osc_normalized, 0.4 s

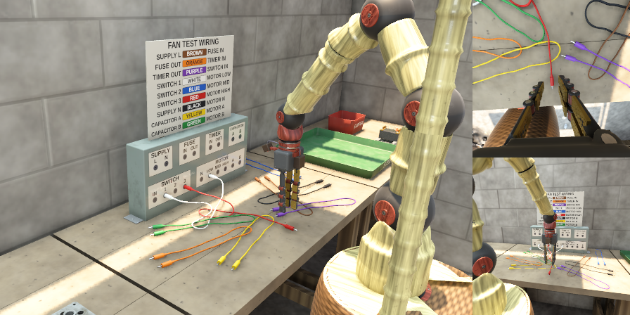R 409 -164 84, -5 0 -100, -3 -100 0, 34. Base. Camera -177 928 681, 55 -76 -35, -80 -60 4

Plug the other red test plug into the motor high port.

[0.000, -0.011, -0.242, 0.001, 0.006, 0.013, 0.61, 0.000, 0.000, 0.000]
